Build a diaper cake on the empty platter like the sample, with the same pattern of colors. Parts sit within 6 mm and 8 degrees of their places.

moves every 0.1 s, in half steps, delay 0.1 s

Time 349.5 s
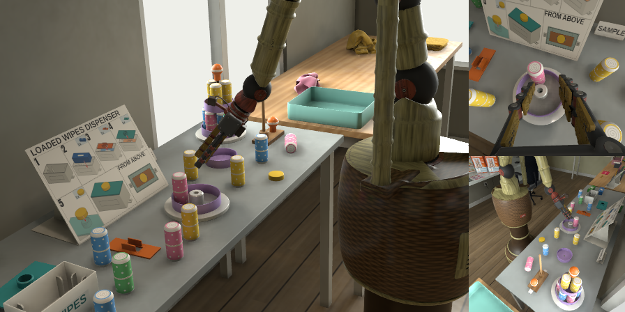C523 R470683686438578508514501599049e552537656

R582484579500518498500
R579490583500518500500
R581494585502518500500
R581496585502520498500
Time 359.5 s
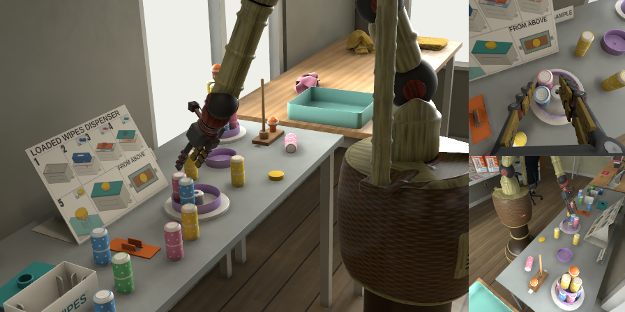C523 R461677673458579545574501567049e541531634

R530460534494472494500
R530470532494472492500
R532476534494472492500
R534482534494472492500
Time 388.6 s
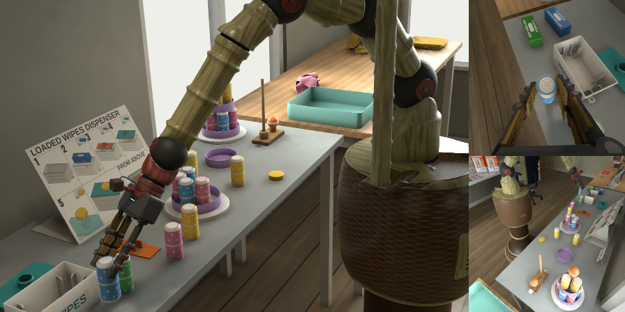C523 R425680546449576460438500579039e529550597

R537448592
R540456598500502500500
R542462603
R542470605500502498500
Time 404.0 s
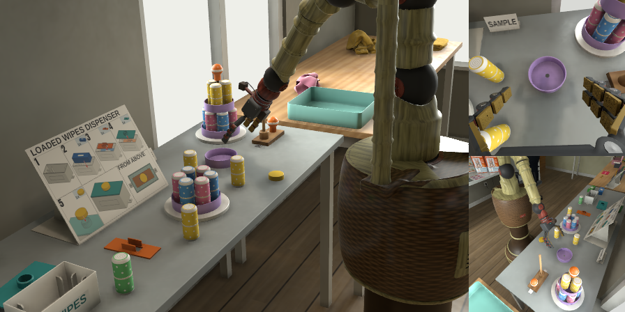C523 R494694753450579535558500582132e571561672

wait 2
R500498498
hold
R502496498
hold
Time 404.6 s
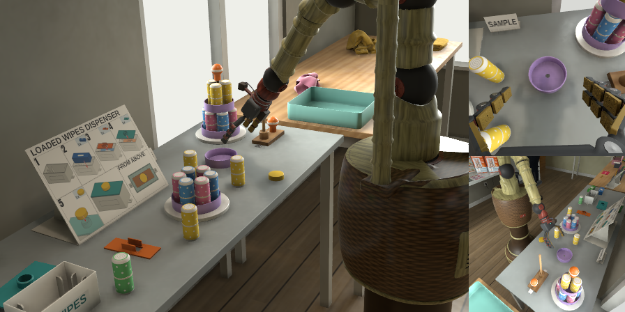C523 R493694753450579535558500582132e571562672

hold
R489520509
R473544520
R462564528
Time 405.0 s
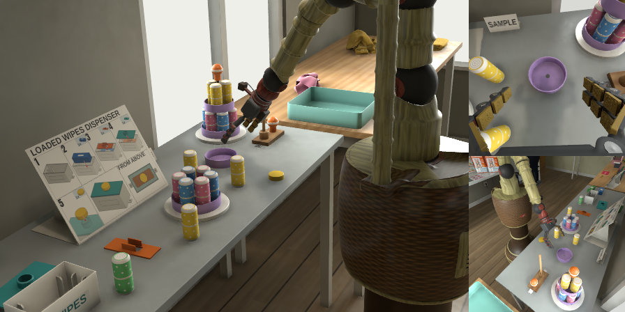C523 R493695754450579535558500582132e570563673

R458566532
R460564530
R464556526502502502481
R473544520
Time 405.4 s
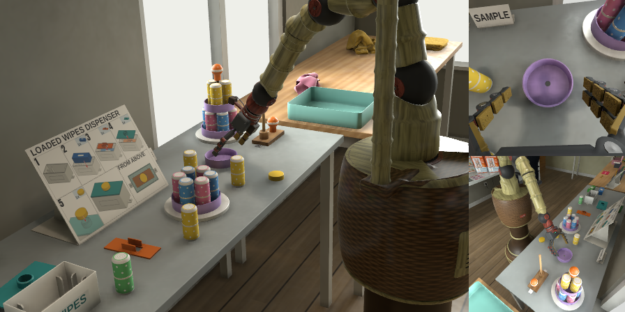C523 R483711761450580535558500582132e561580682

R481530515
R491512510
R500502502
hold
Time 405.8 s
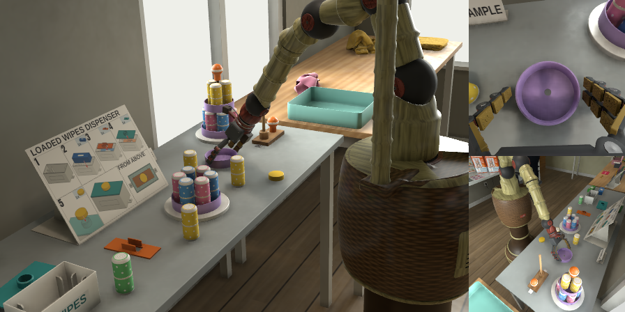C523 R479717764450579535558500581131e559585684

hold
hold
hold
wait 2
R502470496
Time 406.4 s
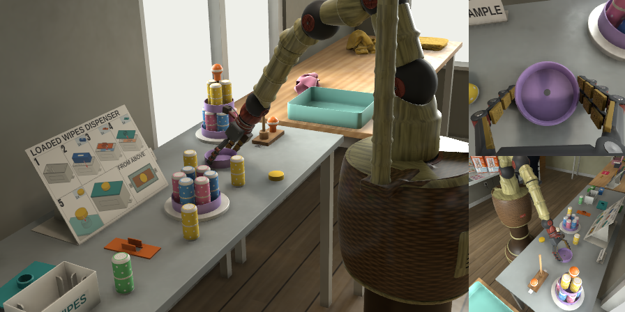C523 R479717764450579536558500581115e559585684

R502442492
R501412482500498500500
R506408462500496500500
R507410440500486500500
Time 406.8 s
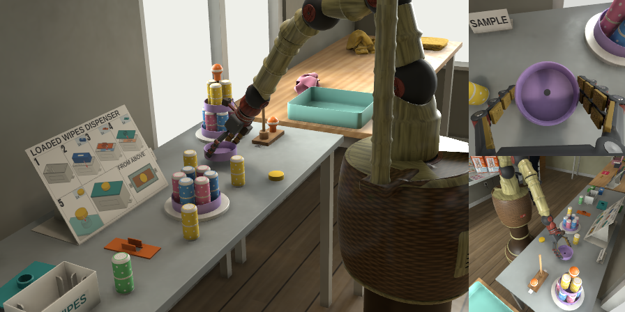C523 R479705761450579535558500582115e561571680

R509424418498476500500
R507438406498470500500
R508450396498468500500
R510462390498468500500
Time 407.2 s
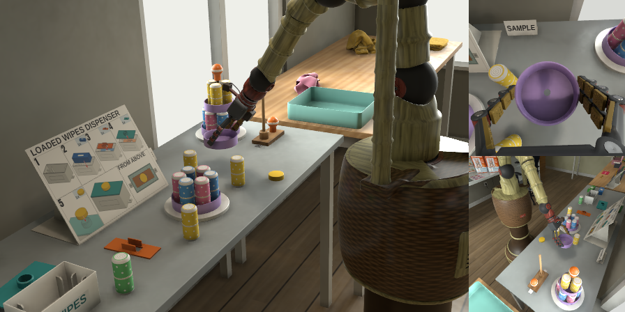C523 R480690744445579527543500590115e567557670

R511470386498468500500
R509478384498468500500
R507480384498468500500
R505482384498468500500
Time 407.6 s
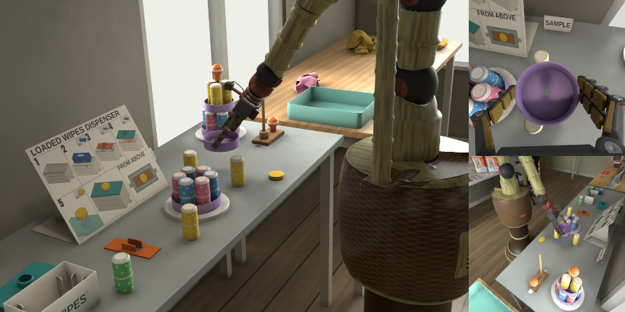C523 R482685723441579516525500597115e571552662

R502486388498468500500
R496490402498474500500
R491496419498482502500
R487502441
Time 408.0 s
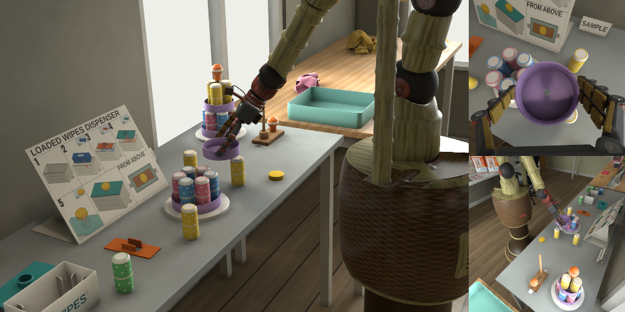C523 R481683701439579503505500600115e575548654

R486506461498496500500
R491502481
hold
hold
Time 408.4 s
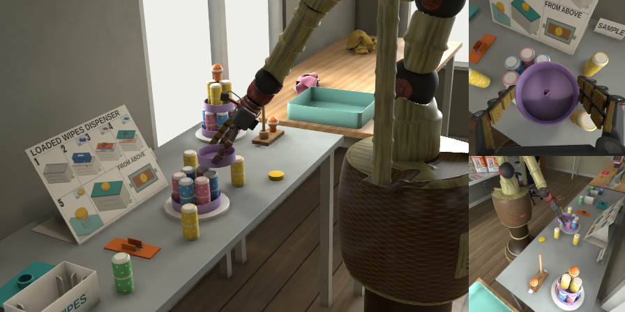C523 R478684692439579500501500600115e574549651

R504494498
hold
hold
hold
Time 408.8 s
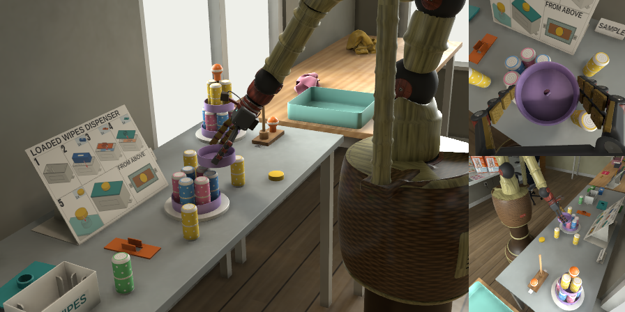C523 R478684692439579500501500600115e574549651

R504496500
hold
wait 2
R481496483
R460498468
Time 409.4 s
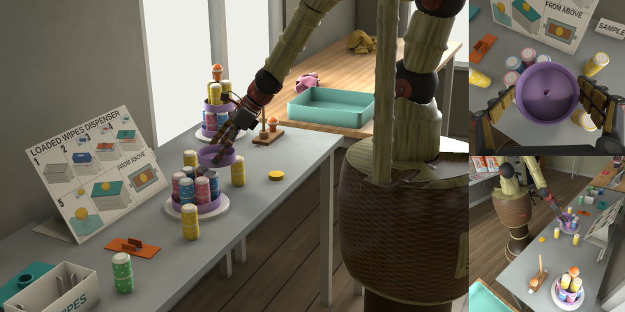C523 R477684691439579500501501600115e573549650

R446498457502500502500
R444500457
R450502459
R462508468
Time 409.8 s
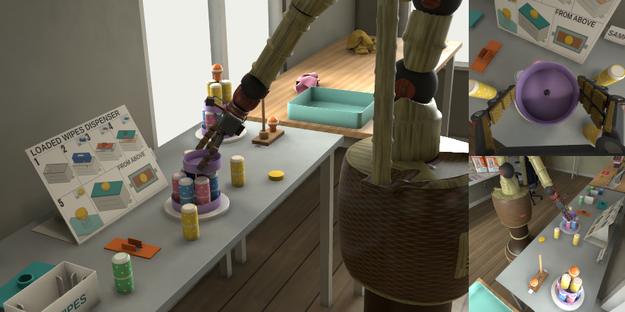C523 R466685683439579501501500600115e569550648

R479516481
R492518492
R500510496
hold
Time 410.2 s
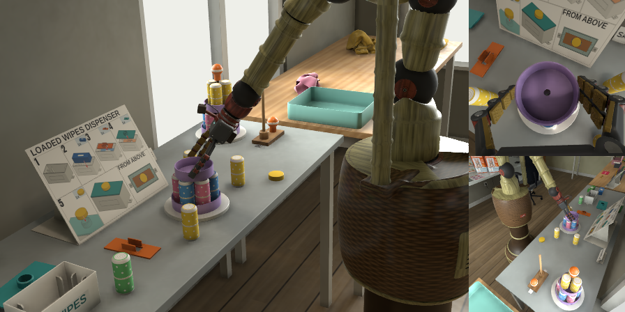C523 R461689679438579501501500600115e565555647

R504498500500500500497
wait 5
R504498498500500500510
hold
hold
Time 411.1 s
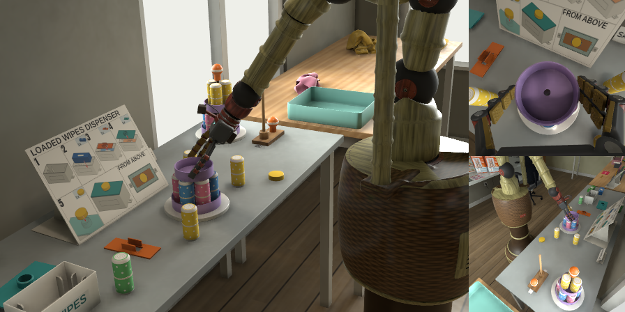C523 R462688679438579501501500600115e565555647

R502498500
hold
hold
R514484501
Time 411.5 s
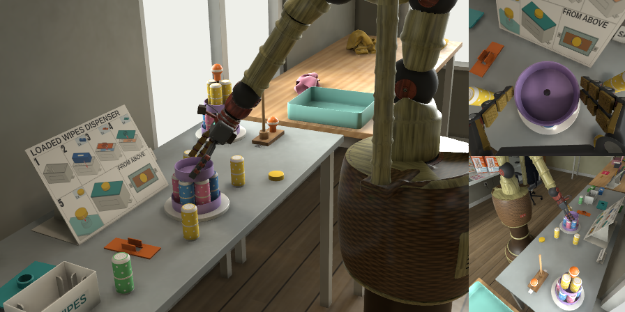C523 R461689679438579501501500600125e565555647

R532462506
R549444523500502500500
R561440548500508500500
R564448572500516500460
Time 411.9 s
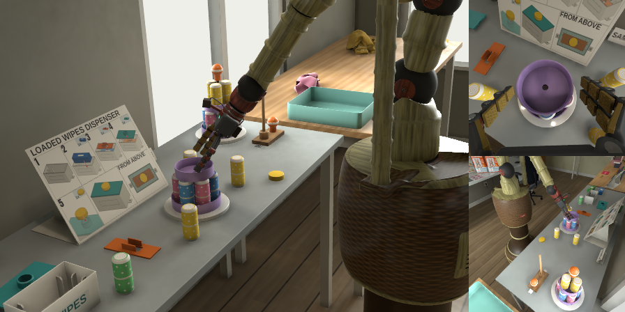C523 R467683681438579501501500600125e570549646

R557458587500526500460
R552466597500534500460
R552470599500540500500
R552472599502540500460
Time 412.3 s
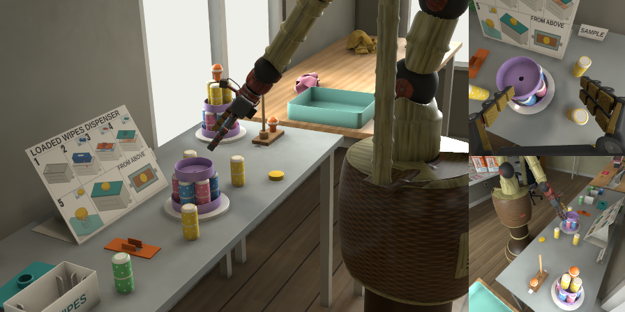C523 R479674698439578511518500598122e577542648

R552472599502540500460
R554470601502540500460
R554472601502540500460
R554472601502540500460
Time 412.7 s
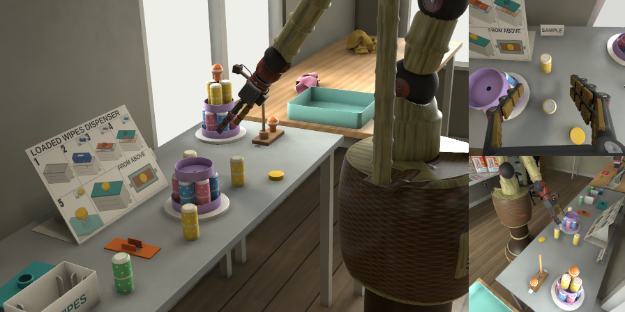C523 R491668722445578530548500588084e581538651

R554470601502540500460
R554470601502540500464
R554472601502540500500
R552476603502540500500
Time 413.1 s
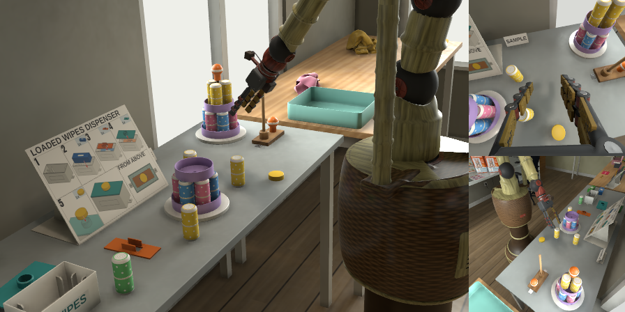C523 R502662743455578544571500571047e581534656

R552476603502542500500
R552478603502542500500
R552478603502540500500
R550484603502538500500
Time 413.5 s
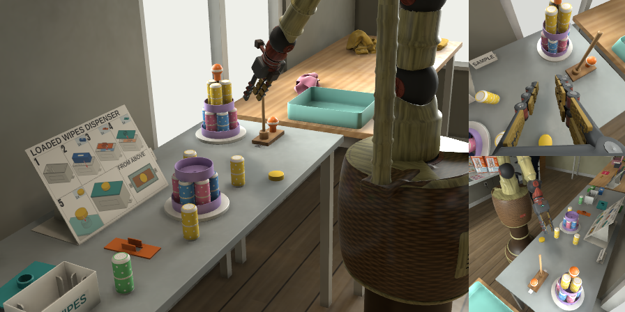C523 R511659761467577554586500551034e579532663

R546488603504538500500
R539496594504532500500
R529502582502520500500
R520512563502510500500
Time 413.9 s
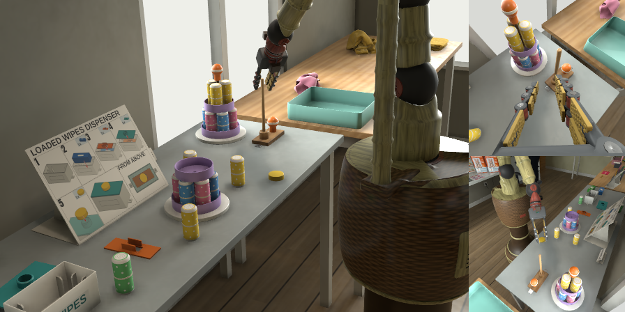C523 R521657784483577562596500527034e574534677

R511516545
R502512526502502500500
hold
hold
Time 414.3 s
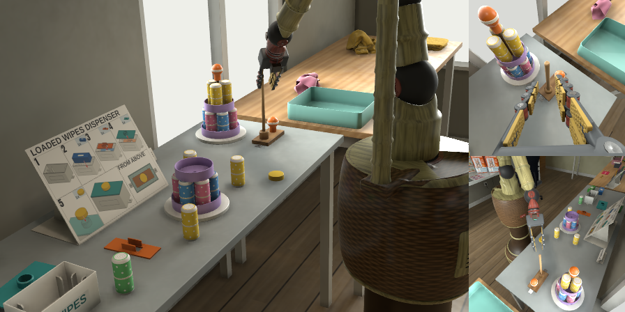C523 R523661793485577562597500524034e573537682

R502496496
hold
R500510508
R494530528
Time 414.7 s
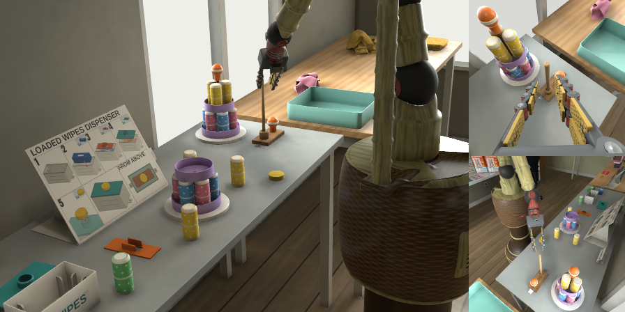C523 R522661793485576563597500524034e573538683

R492550542
R489556547
R492550542500500500473
R494536532
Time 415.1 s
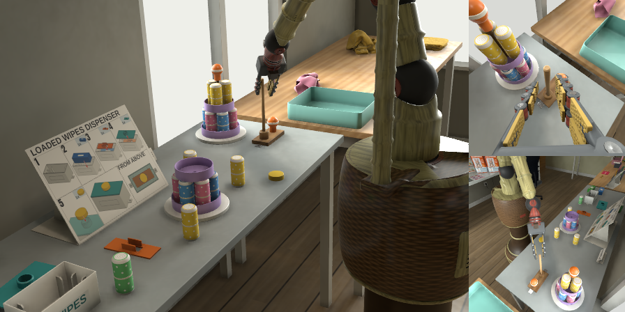C523 R520672802485577562597500524034e569548692

R497518518
R500504504
hold
hold
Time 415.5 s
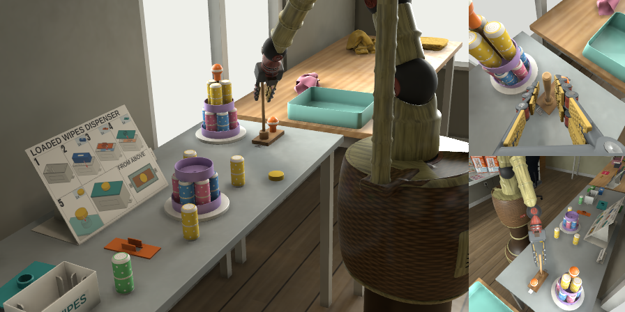C523 R520676806485577562597500524024e568551694

hold
hold
hold
hold
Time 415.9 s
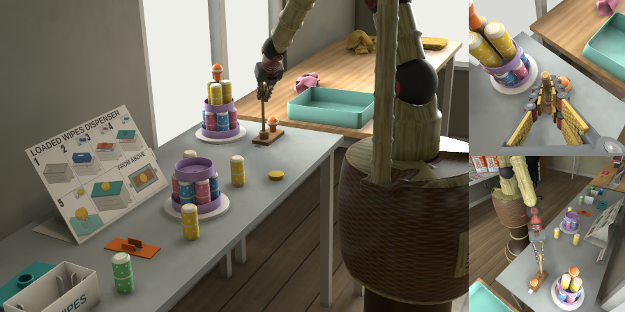C523 R519676806485577563597500524011e568551694

hold
R502472498
R500444496
R497416490
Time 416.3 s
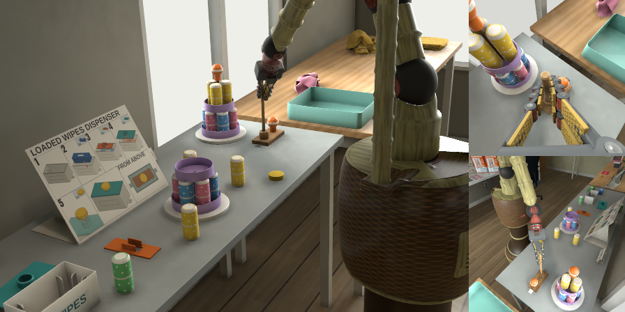C523 R519670806485576563597500524011e568547693

R493412476500498500500
R479418449500494500500
R466436424500490500500
R459454407500488498500
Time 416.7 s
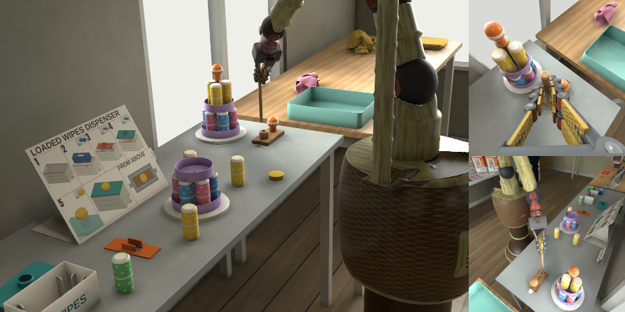C523 R515654797482576562596500527011e570534684

R456468399500486500500
R456474397498484500500
R456478397498484500500
R456476399498484500500
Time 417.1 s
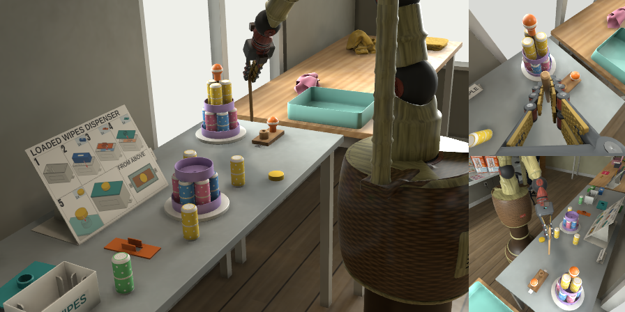C523 R507648779477576561593499536011e571528674

R456478397498482500500
R458476397498482500500
R458478397498484500500
R456476399498484500500
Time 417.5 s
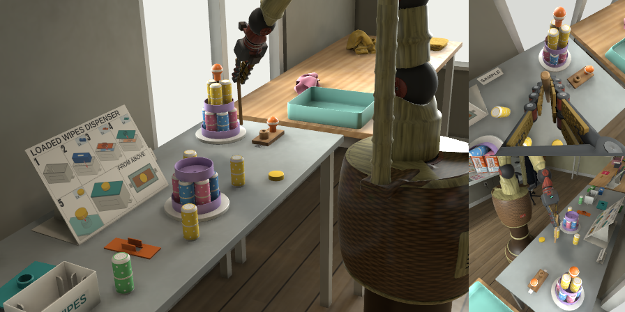C523 R497643758470576557588499547011e573522662

R456476399498484500500
R458476399500482502500
R458478399500482502500
R458478397498484500500
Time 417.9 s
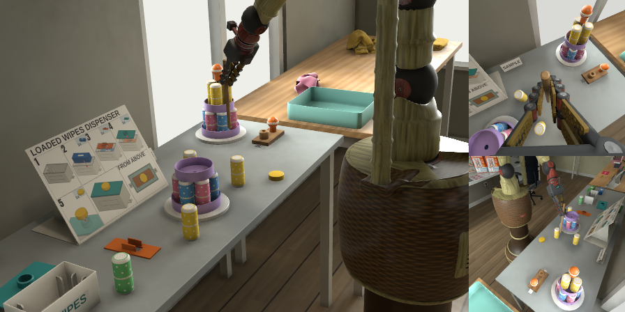C523 R487639737464576554582499557011e575518651

R456478399498484500500
R456480399498482500500
R456482397498482500500
R458484397498484500500
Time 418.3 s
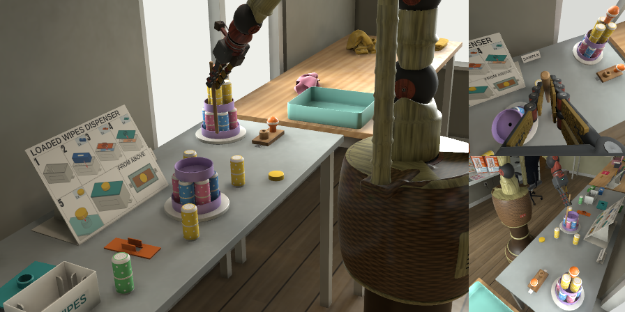C523 R478634715458576549575499566011e577515643

R456486397498484502500
R456492399498484502500
R459498404500486500500
R465508418500490500500
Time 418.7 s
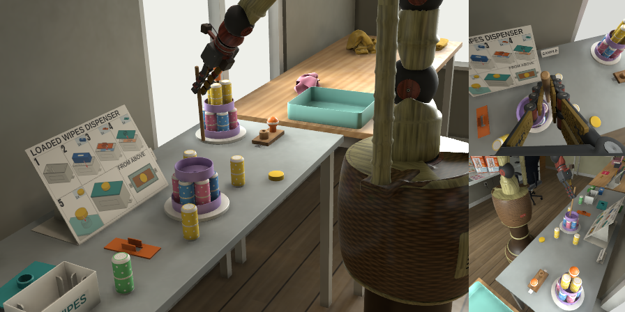C523 R467632692453576544567499574011e577513635

R472516432498494500500
R484522457498496502500
R493524478
R500516494
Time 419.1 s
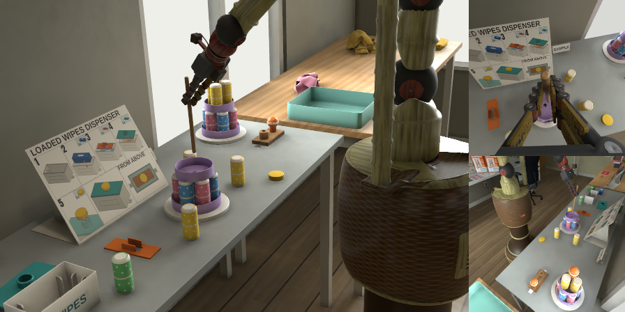C523 R462637682451576542565499576011e574516633

hold
hold
R504496498
R504500496
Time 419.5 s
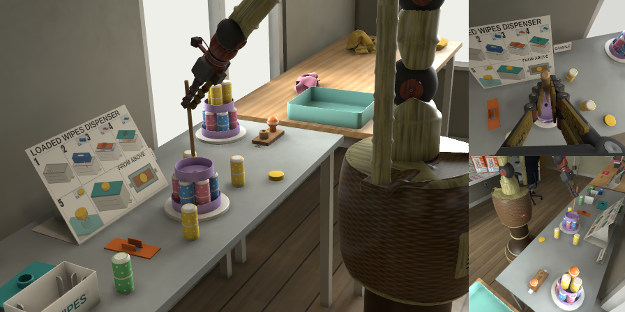C523 R462638682451576542565500576011e573516634

R503522488
R503544482
R503560484
R503564490
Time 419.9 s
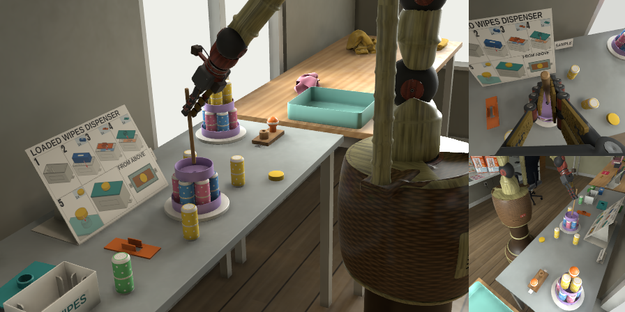C523 R462645679451576542565499576011e571519633

R504568496
R504568498
R502566500
R502566498
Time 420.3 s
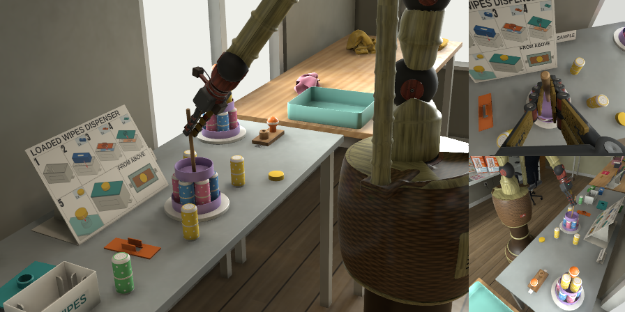C523 R462662678451577542565500576011e565531634

R504562498
R504554498
R504540500
R504528500
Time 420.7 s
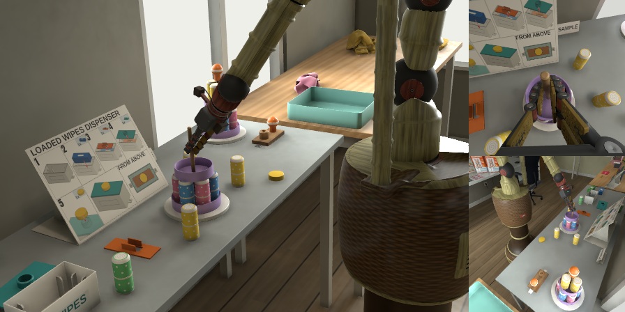C523 R462673678451577542565500576011e562539635

R504514500
hold
hold
hold
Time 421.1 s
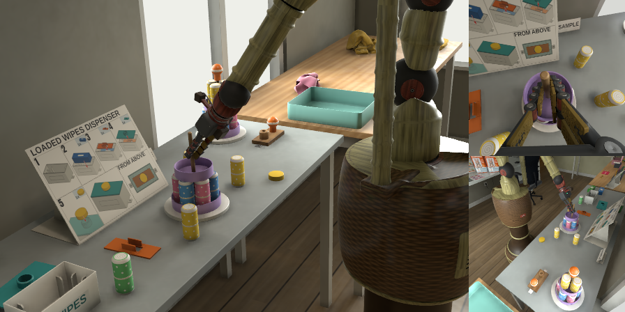C523 R462676678451576542565500576011e561542635

R502498500500500500511
hold
hold
R504498498
hold
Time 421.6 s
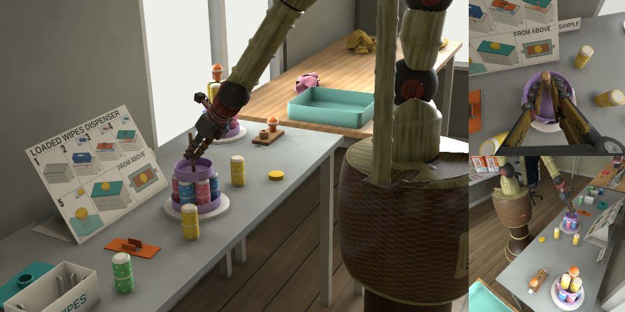C523 R462677678451576542565500576022e561543635

hold
R506492498
R519472489e518486493
R533448480
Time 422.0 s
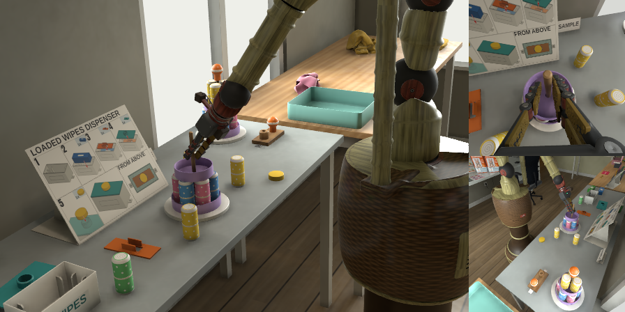C523 R463675677451576542565500576022e563541634

R549428477
R557422485500500500540
R554428509500502498500
R548442539498504498500
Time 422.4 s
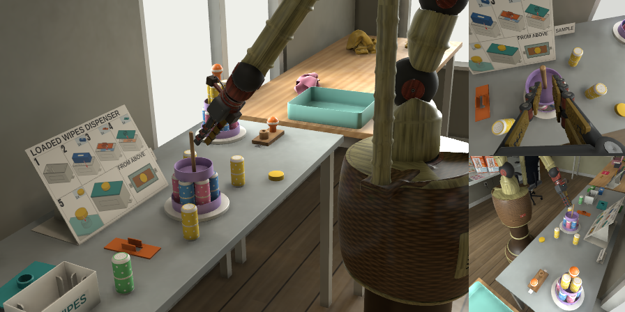C523 R472662674450576542565500576022e574533632

R536468570498506498500
R525490594500506498500
R508516601500506498500
R494532598500508500500
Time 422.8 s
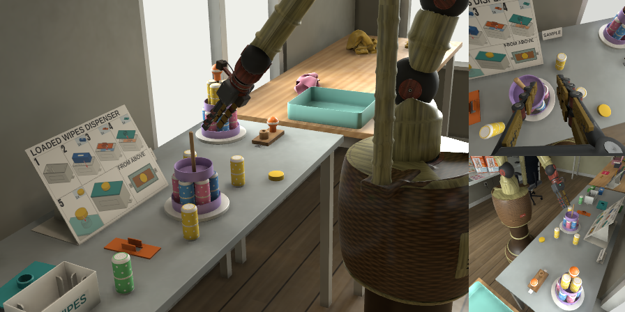C523 R478658692453577543568500574049e577528637

R481552587500508500500
R471562578502506500500
R466570570502506500500
R464572562502506502500
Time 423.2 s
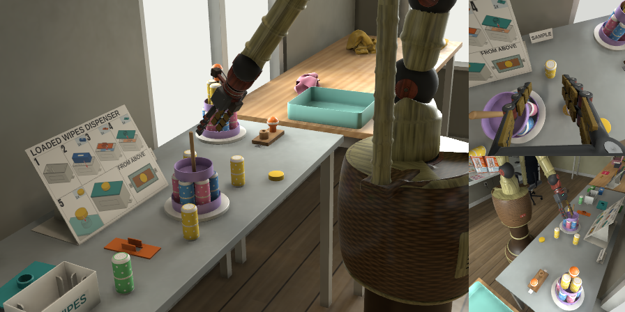C523 R472671710456578545571500570062e565539646

R467566550502504502500
R472556536500504502500
R476540527
R483526517
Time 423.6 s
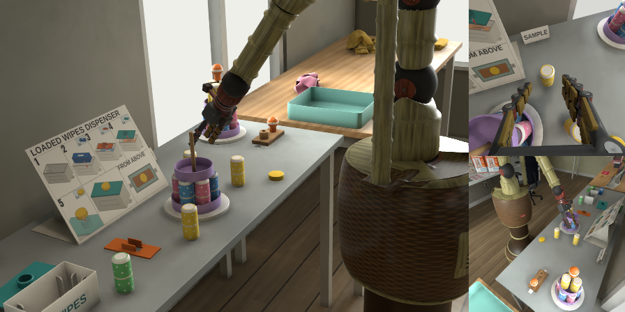C523 R466683718457578546573500568062e558549652

R494512508
hold
R502494500
hold
